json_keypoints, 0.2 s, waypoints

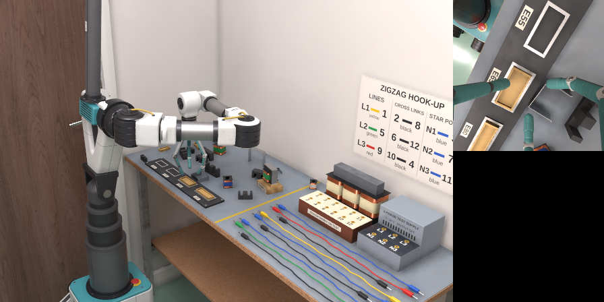R 364 -64 854, -1 -1 -100, 100 3 -1, 60, tips 0 -37 199, 31 18 199, -31 18 199. Base. Camera -623 -1761 1837, 51 75 -42, 82 -57 0
{"arm": {"points": [365.6, -63.1, 973.5, 324.4, -64.9, 854.0, 404.0, -62.7, 853.0], "thumb": [0.0, -36.9, 199.4], "index": [31.0, 17.9, 199.2], "middle": [-31.0, 18.3, 199.3]}, "base": [0.0, 0.0, 0.000]}

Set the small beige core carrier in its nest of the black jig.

{"arm": {"points": [398.8, -20.7, 987.5, 357.5, -22.8, 868.0, 437.3, -19.8, 867.0], "thumb": [0.0, -36.5, 199.2], "index": [32.1, 18.5, 199.3], "middle": [-31.2, 18.4, 199.4]}}
